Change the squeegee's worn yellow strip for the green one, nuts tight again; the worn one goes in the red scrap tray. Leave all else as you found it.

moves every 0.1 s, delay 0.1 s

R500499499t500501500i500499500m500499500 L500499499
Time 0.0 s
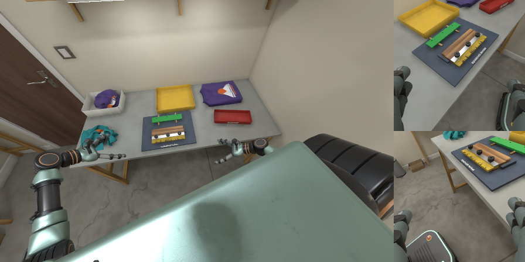C557 R534680330415552513523514596126t500425646i512574647m488574647e608607261 L395652325548564560573508432126t500575645i512426647m488426647e406618220

R500492501499496497500t500509500i500491500m500491500 L507497503497497495500
R499481505498491493500t500512500i500488500m500488500 L517493508493491488500
R499468510498487486500t500511499i500489499m500489499 L529487516486484479500
R498457514499484479500t500508499i500490499m500490499 L541483523480479470500
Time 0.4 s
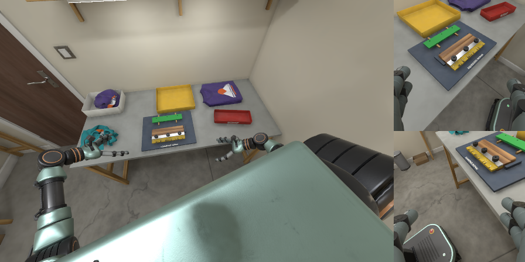C557 R533675332419558505516515598111t500435646i512563647m488563647e611605264 L400651328551562560579494440126t500575645i512426647m488426647e407619222

R498453515500488474500t500506500i500489500m500489500 L548480528475476465500
R498456515503497473500t500506500i500488500m500488500 L549480528472476464500
R497460514505508475500t500506500i500488500m500488500 L548479527470477463500
R497467512506518479500t500507500i500488500m500488500 L547479525468478464500
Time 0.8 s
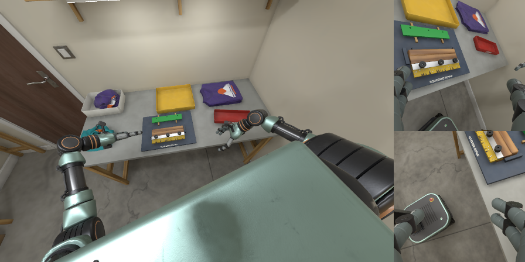C557 R533655339450586500512507599086t500445646i512548647m488548647e616594281 L423641341562555556571431489126t500575645i512426647m488426647e421621237

R497474511506528485500t500508500i500488500m500488500 L540482521471482470500
R498480512505537491500t500509500i500488500m500488500 L531486516477486477500
R498487512503543497500t500509500i500488500m500488500 L518492509485492486500
R498492512501547501500t500509500i500488500m500488500 L507496503
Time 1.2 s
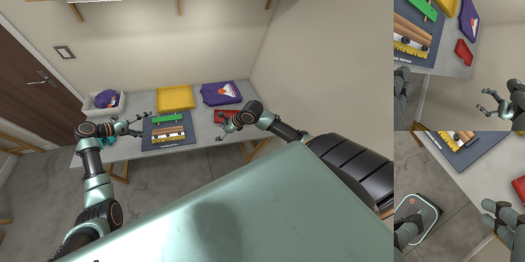C557 R532647344469592523552496585065t500453646i512536647m488536647e612599280 L436636348569550552543414527126t500575645i512426647m488426647e428620246

R497497511500550505500t500509500i500495500m500495500
R497499510499550507500t500511500i500495500m500495500
R498500508498543507500t500512500
R499501506499533506500t500502500i500499500m500499500
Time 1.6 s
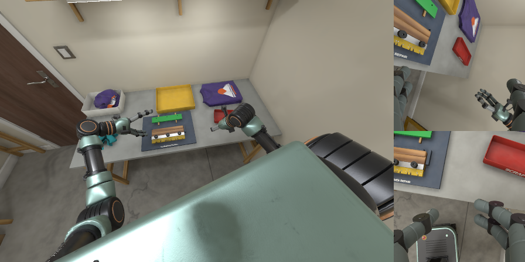C557 R532646351486591539597505523042t500467646i512526647m488526647e590619271 L437635349570550551541414530126t500575645i512426647m488426647e429619248

R500501503499520504500t500510498i500490498m500490498
R501500500500508502500t500505500i500499500m500499500
Rt500512497i500492498m500492498
Rt500501501i500503501m500503501
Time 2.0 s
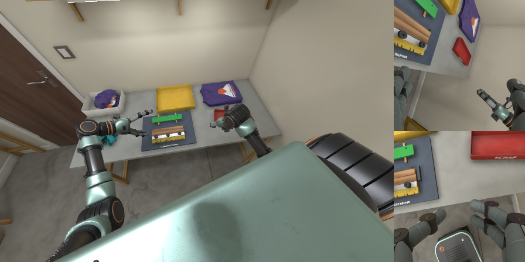C557 R532647351490591541599509505031t500474645i512522646m488522646e584622270 L437635349570550551541414530126t500575645i512426647m488426647e429619247

R500499499
hold
hold
Rt500499500 L499498498
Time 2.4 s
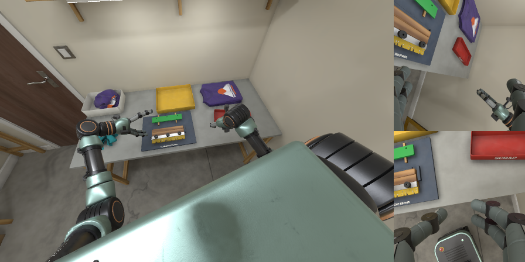C557 R532647352490591541599509505032t500475646i512524647m488524647e584622269 L437635349570550551541414530126t500575645i512426647m488426647e429619248

R500498498i500501500m500501500
hold
hold
hold
B501501500
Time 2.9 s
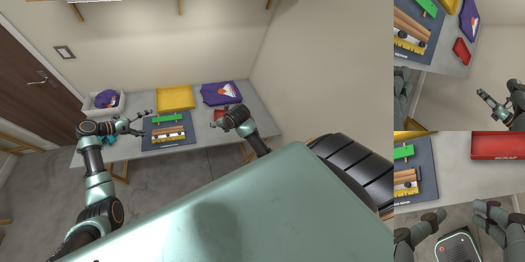C557 R532646351490591541599509505034t500474646i512525647m488525647e584622269 L437635349570550551541414530126t500575645i512426647m488426647e429619247

B506505502
B514512506
B524521510
B533529514
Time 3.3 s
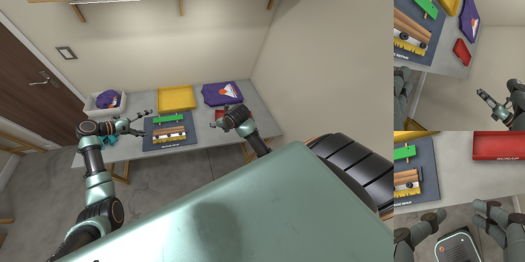C557 R531646352489590541599509506034t500474646i512525647m488525647e582622271 L436635349570551551541414529126t500575645i512426647m488426647e427619249

B540535517
B545539519
B547541520
B548542520
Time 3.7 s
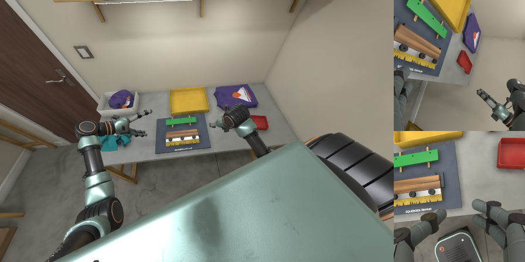C557 R531646351490591541599509506034t500474646i512525647m488525647e583623269 L436635349570550551541414530126t500575645i512426647m488426647e429619247

B547541520
R502499497500500500500 B544538518
R500499498 B537533516
B530526513
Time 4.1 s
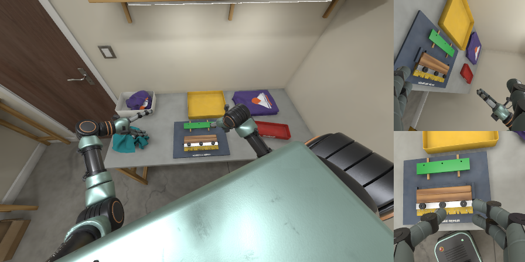C557 R532647351490591541600508505034t500474646i512525647m488525647e583622270 L437635348570550551541414530126t500575645i512426647m488426647e428619247

B522519510
B513511506
hold
hold
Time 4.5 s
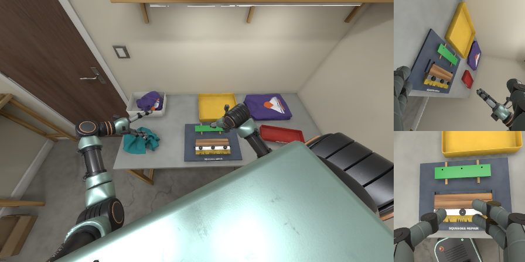C557 R533646351491591541600508505034t500474646i512525647m488525647e587622268 L438635348570550551540413530126t500575645i512426647m488426647e431619246

hold
hold
hold
hold
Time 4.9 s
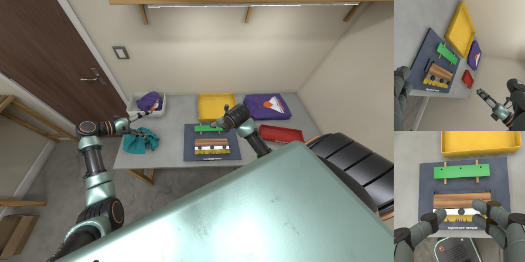C557 R531646352490591541599509505034t500474646i512525647m488525647e583622270 L437635349570550551541414529126t500575645i512426647m488426647e428619248

hold
hold
hold
hold
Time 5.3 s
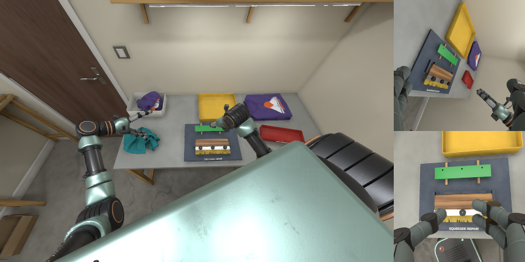C557 R532646351490591541600508505034t500474646i512525647m488525647e585622269 L437635349570550551541414530126t500575645i512426647m488426647e430619247

R500500499 L500500499
R499505500e498506501 L499505500e499505501
R499511500e499513501 L499512499e499512501
R500518499e499519500 L500518499e500518501
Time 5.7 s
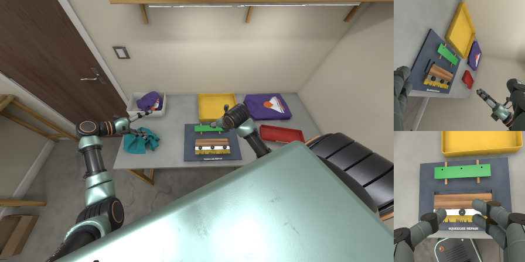C557 R532647352490591541599509505034t500474646i512525647m488525647e584623269 L437636349570550551541414530126t500575645i512426647m488426647e429620248

R501523498e498521498 L500522499e500520500
R501525498e498522497 L501524499e500521500
R500522499e498522500 L501522498e500521500
R500519499e499521501 L500519498e500520501
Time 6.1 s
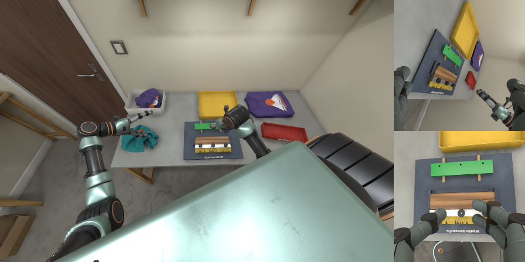C557 R532648351490591541599508505034t500474646i512525647m488525647e584624268 L437637349570550551541414530126t500575645i512426647m488426647e429620247

R500518499e499521501 L500519499e499520501
R500519499e499521501 L500520499e499520501
R500519499e499521501 L500519499e499520501
R500519499e499521500 L500519499e499520501
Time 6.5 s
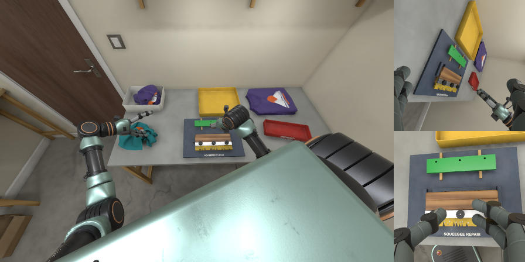C557 R532648352490591541599508505034t500474646i512525647m488525647e584624268 L437637349570550551541414530126t500575645i512426647m488426647e429620247

R500519499e499521501 L500519499e499520501
R500519498e499521501 L500519498e500521501
R500515499e500520504 L500514498e499520501
R500508499e501515505 L500508499e499514502
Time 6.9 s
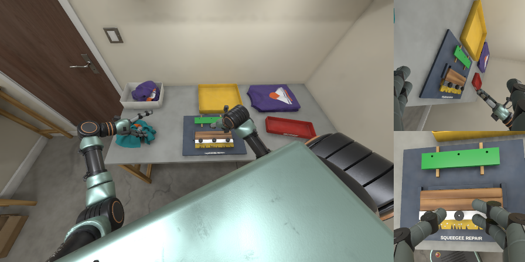C557 R532648351490591541599509505034t500474646i512525647m488525647e584624269 L437637349570550551541414530126t500575645i512426647m488426647e429620247

hold
hold
hold
hold
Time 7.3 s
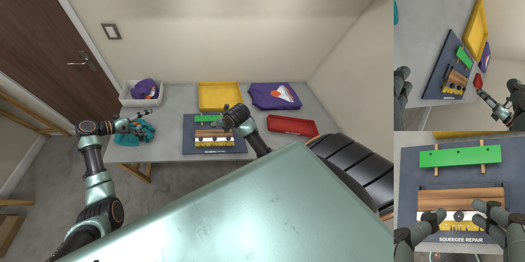C557 R532646351490591541599509505034t500474646i512525647m488525647e584622270 L437635349570550551541414530126t500575645i512426647m488426647e429619247

hold
R506506498495508502500
R513514497489516504500
R521521497484524505500
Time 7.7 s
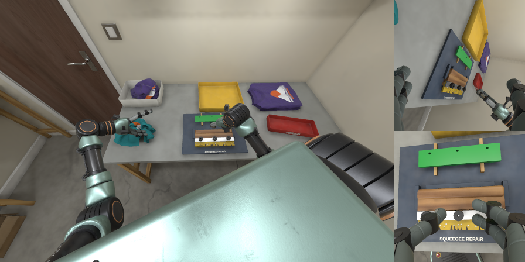C557 R534648351491593537599511497034t500474646i512525647m488525647e587621272 L437635349570550551541414530126t500575645i512426647m488426647e429619248

R525525497481530505500
R527527496480534503500
R525526496481533500500
R519520496485526499500
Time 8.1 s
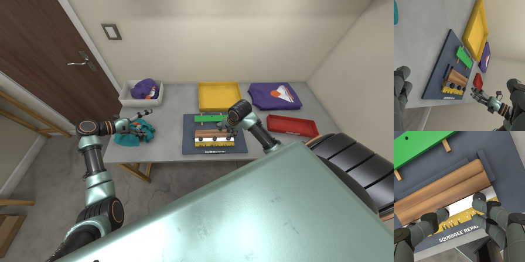C557 R543658349496599516589510456034t500474646i512525647m488525647e592617278 L437635349570550551541414530126t500575645i512426647m488426647e429619247

R513513497490518499500
R507505498496509499500
hold
R500499498500500500500
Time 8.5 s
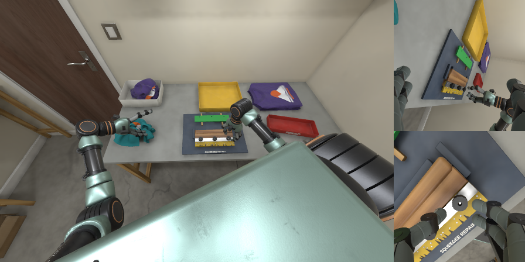C557 R549665348500600500573500432034t500474646i512525647m488525647e593616282 L437635349570550551541414530126t500575645i512426647m488426647e429619247

hold
R500501499
R500506500
R500512501
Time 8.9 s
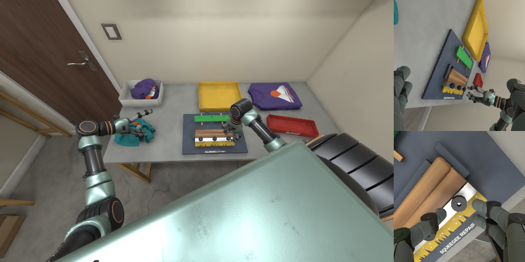C557 R549666348500600500573500432034t500474646i512525647m488525647e592616282 L437635349570550551541414530126t500575645i512426647m488426647e429619247

R500514500
R499513499
R500510499
R500506499t500505500i500495500m500495500
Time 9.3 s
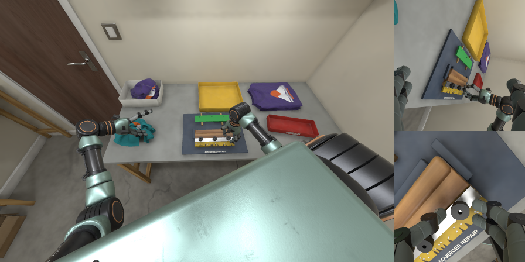C557 R549672349500600500573500432034t500474646i512525647m488525647e589618280 L437635349570550551541414530126t500575645i512426647m488426647e429619247

hold
Rt500505500i500495500m500495500
Rt500505500i500495500m500495500
Rt500501500i500499500m500499500
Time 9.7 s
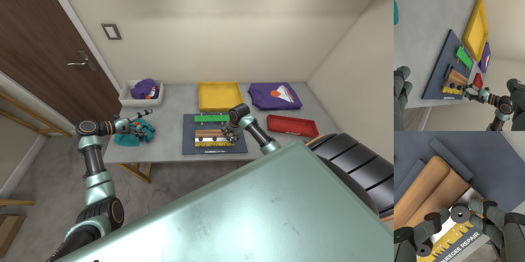C557 R549673349500600500573500432021t500480646i512519647m488519647e589618280 L437635349570550551541414530126t500575645i512426647m488426647e429619247

Rt500510496i500492497m500492497
Rt500522489i500483493m500484493
Rt500532482i500475489m500475489
R500499499500496500500t500534479i500473487m500474487
R500498499500477500500t500534479i500472486m500473487
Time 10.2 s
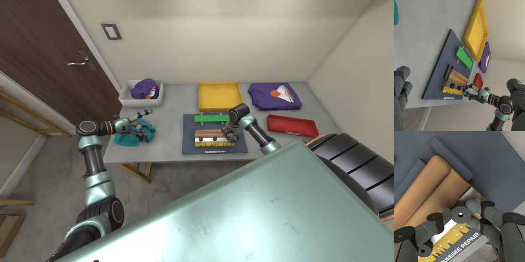C557 R549673349500600500575500434015t500483644i512517646m488515645e589618279 L437635349570550551541414530126t500575645i512426647m488426647e429619247

R500498499500455500500t500532482i500474488m500476489
R500498498500444500500t500527486i500478490m500481492
R499498498501443500500t500524488i500480492m500483493
R499498498501442500500
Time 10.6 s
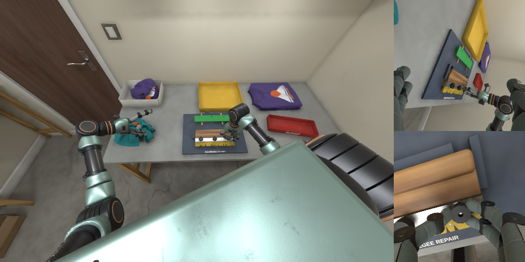C557 R549673348500600499600500491015t500483644i512517646m488515645e589618280 L437635349570550551541414530126t500575645i512426647m488426647e429619247

R500498498500442500500
R500498498500443500500
R500498498500442501500
R500498498500443501500
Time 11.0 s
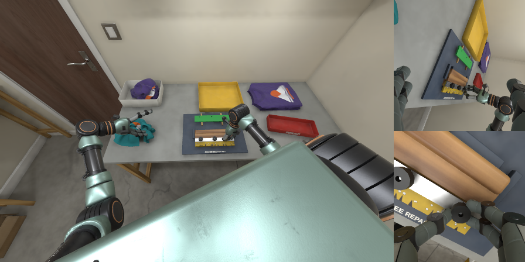C557 R549673348500600500564500577016t500483644i512517646m488515645e589618279 L437635349570550551541414530126t500575645i512426647m488426647e429619247

R500498498500443500500
R500498498500443500500
R500498499500443500500
R501498499500443500500
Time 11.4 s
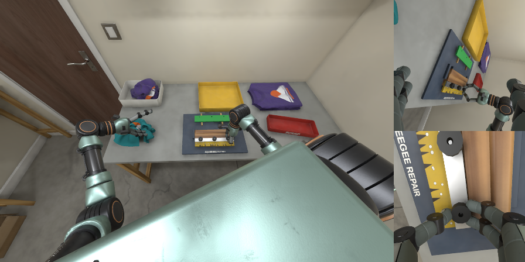C557 R550673348500600500485500599016t500483644i512517646m488515645e590618279 L437635349570550551541414530126t500575645i512426647m488426647e429619247

R501498499500442500500
R501498499500443499500i500479491
R501498499500443499500
R500498500500443500500t500524489
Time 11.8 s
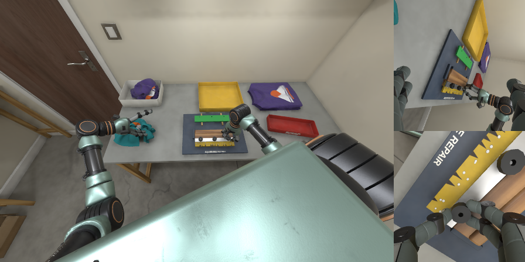C557 R550673348500600501422500563016t500483644i512517646m488515645e590618279 L437635349570550551541414530126t500575645i512426647m488426647e429619247

R500498500500442500500
R500498499500442500500
R500498499500442499500
R500498500500443499500
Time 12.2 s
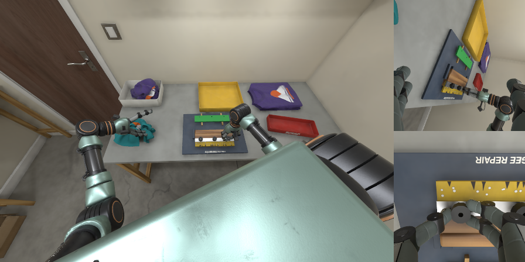C557 R550673348500600500404500471016t500483644i512517646m488515645e590618279 L437635349570550551541414530126t500575645i512426647m488426647e429619247

R500498499500443500500t500527486i500477489m500480491
R500498499500442500500t500523489i500480491m500483493
R500498499500441500500
R499498499500441500500t500521490i500482493m500485494
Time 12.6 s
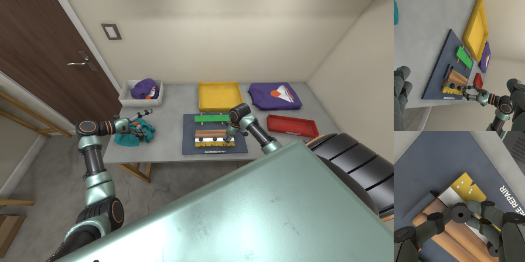C557 R550673349500600499450499414016t500483644i512517646m488515645e590618280 L437635349570550551541414530126t500575645i512426647m488426647e429619247

R499498499501443500500t500509497i500492498m500493498
R499498499501445500500t500499500i500501500m500501500
R500498499500459500500t500498500i500502500m500502500
R500499500500483500500t500498500i500503500m500503500
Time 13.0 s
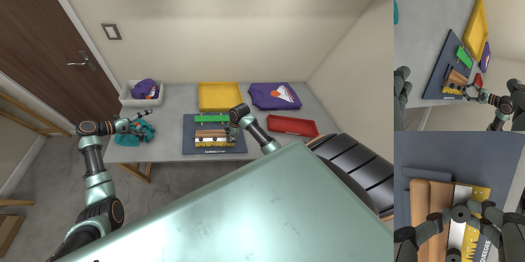C557 R549673349500600500529500404019t500481645i512519646m488517646e589618280 L437635349570550551541414530126t500575645i512426647m488426647e429619248

R500499500500513500500t500498500
R501499499500540500500m500502500
R501499499500554500500
R501499499501556500500m500500499
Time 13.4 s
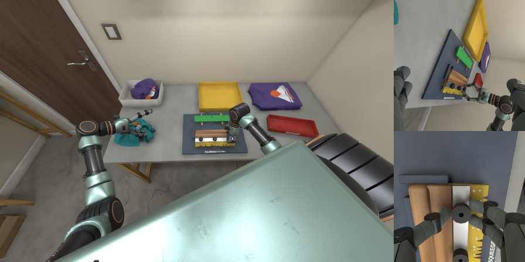C557 R550673349500600499499499400024t500479645i512521646m488520646e589618280 L437635349570550551541414530126t500575645i512426647m488426647e429619247

R501499499500558500500m500501500
R500499498500557500500t500499500i500501500
R500499498500558500500
R500499498500558500500t500498500i500501500m500502500
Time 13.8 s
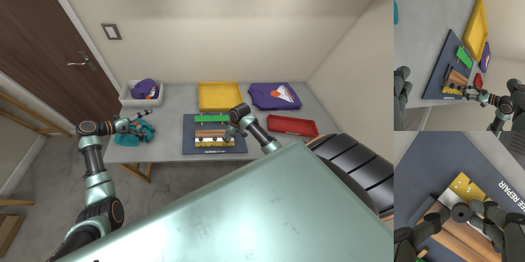C557 R550673349500600500417500444025t500478645i512522647m488521646e590618280 L437635349570550551541414530126t500575645i512426647m488426647e429619247

R501499498500558500500i500501500
R500499498500556500500i500501500
R500499498500558500500t500499501m500501501
R499498498500558500500
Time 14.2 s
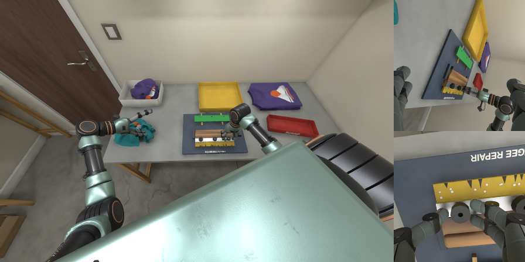C557 R550673348500600500403500525028t500477645i512523647m488522646e590618280 L437635349570550551541414530126t500575645i512426647m488426647e429619247

R499499498500558500500
R499499498500557500500
R499499498500557500500
R499499498500558500500
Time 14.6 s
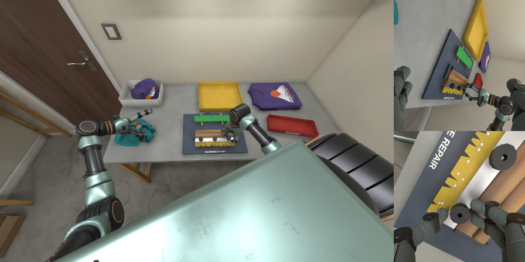C557 R550673348500600500447500585029t500476646i512523647m488523647e590618279 L437635349570550551541414530126t500575645i512426647m488426647e429619247

R499499498500557500500
R499499499500557500500
R499499499500557500500t500504500i500498500m500497500
R499499500500558500500t500506500i500495500m500494500
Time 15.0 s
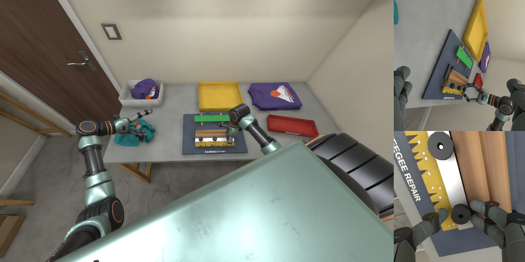C557 R549673348500600500538500592028t500477646i512522647m488522647e589618279 L437635349570550551541414530126t500575645i512426647m488426647e429619247

R499498500501557500500t500506500
R500498499501539500500i500495500m500495500
R500499499500517500500t500509496i500494498m500492497
R500499499t500520490i500486494m500483493
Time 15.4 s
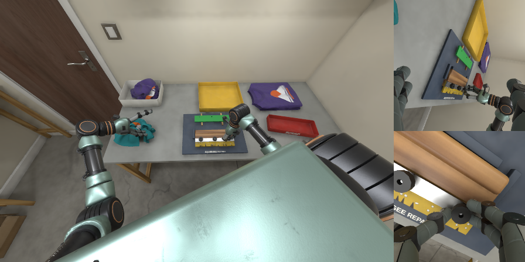C557 R549673348500600500582500557019t500482646i512517647m488519647e589618279 L437635349570550551541414530126t500575645i512426647m488426647e429619247

R500499499500499500500t500519491i500488495m500485494
R500498499500483500500t500517493
R500498499500460500500
R501498499500446500500
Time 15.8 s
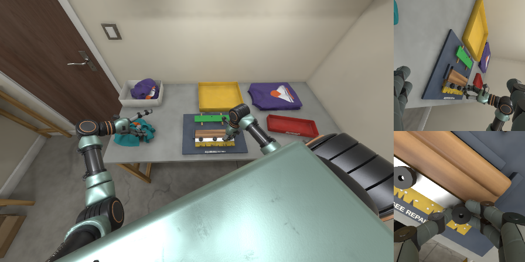C557 R549673348500600500572500570015t500484645i512516646m488517646e589618279 L437635349570550551541414530126t500575645i512426647m488426647e429619247

R501498498500443500500
R501498498501443500500
R501498499501443500500t500515493m500487495
R501498499500443500500t500515494i500490497
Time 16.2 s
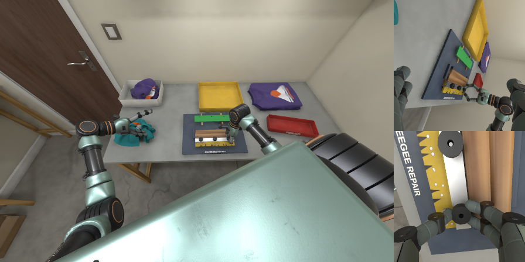C557 R550673348500600500495500600015t500484645i512516646m488517646e590618279 L437635349570550551541414530126t500575645i512426647m488426647e429619247

R501498499500443500500m500488496
R500498500500443500500
R500498500500443500500
R500498500500442500500t500514495i500491497
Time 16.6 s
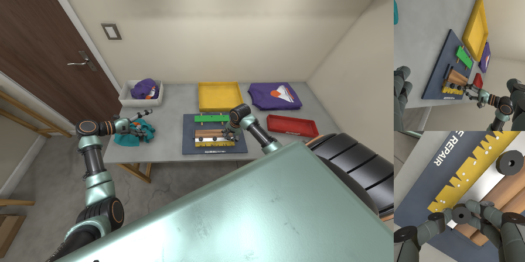C557 R550673348500600500422500562015t500484645i512516646m488517646e590618279 L437635349570550551541414530126t500575645i512426647m488426647e429619247

R500498499500443500500t500513495m500489496
R500498499500443500500i500492497
R499498500500442500500t500512495
R499498500501443500500i500493498m500490497
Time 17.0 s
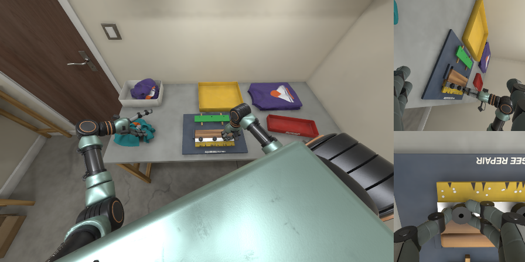C557 R550673348500600500402499482016t500484645i512516646m488517647e590617280 L437635349570550551541414530126t500575645i512426647m488426647e429619247

R499498500501442500500t500511496
R499498499500443500500m500491497
R499498499500442500500
R499498499500444500500t500510496i500494498m500492497
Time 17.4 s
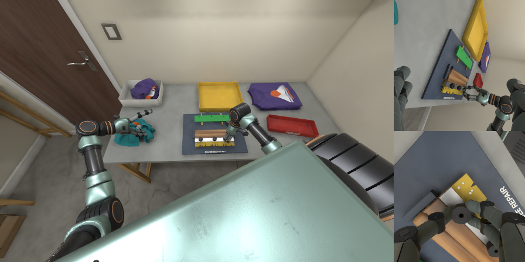C557 R550673349500600500459499409016t500484645i512516646m488517647e590618280 L437635349570550551541414530126t500575645i512426647m488426647e429619247

R499498499501442500500t500504499i500497499m500496499
R499498499501443500500t500499500i500501500m500501500
R499498498500460500500t500498500i500502500m500502500
R499499499500483500500t500497500i500503500m500503500
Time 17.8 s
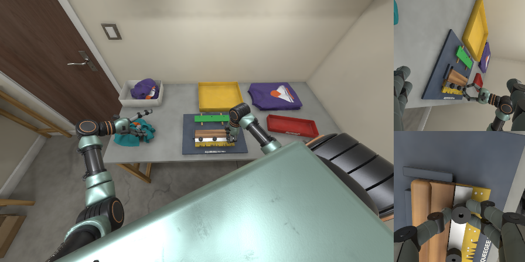C557 R549672349500600500533500406020t500481646i512518646m488519647e589618280 L437635349570550551541414530126t500575645i512426647m488426647e429619247

R500499499t500497500i500504500m500504500
Rt500495500i500505500m500505500
Ri500503500m500503500
Rm500501500
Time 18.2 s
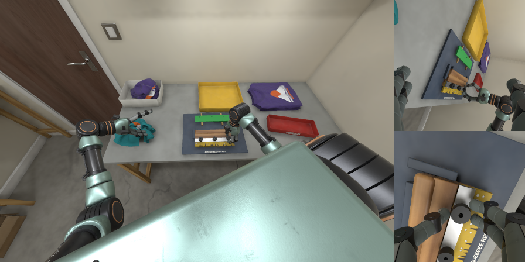C557 R549672349500600500536500407028t500477646i512522646m488523647e589618280 L437635349570550551541414530126t500575645i512426647m488426647e429619247

R500499499500507500500
R500499499500528500500
R501499499500548500500
R501499499500555500500
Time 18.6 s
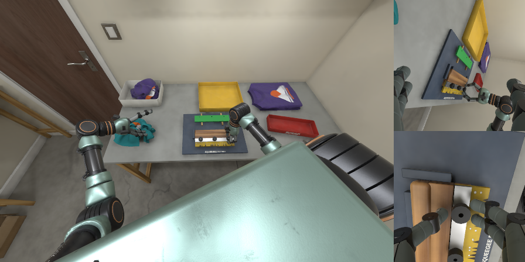C557 R550672349500600500509500400030t500476646i512523646m488524647e590618280 L437635349570550551541414530126t500575645i512426647m488426647e429619247

R501499499500557500500
R501499498500557500500
R501499498500558500500
R500499498500557500500
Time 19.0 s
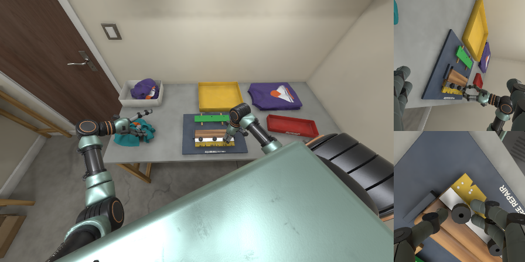C557 R550673349500600500431500428030t500476646i512523646m488524647e590618280 L437635349570550551541414530126t500575645i512426647m488426647e429619247

R500499498500557500500
R500499498500557500500
R500498498500557500500
R500498498500558500500
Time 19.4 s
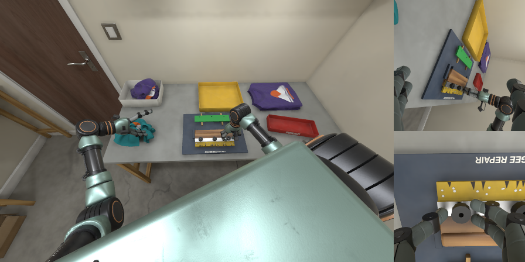C557 R550672348500600500401500515030t500476646i512523646m488524647e590618280 L437635349570550551541414530126t500575645i512426647m488426647e429619247

R500499498500557500500
R499499498500557500500
R499499498500558500500
R499499498500558500500
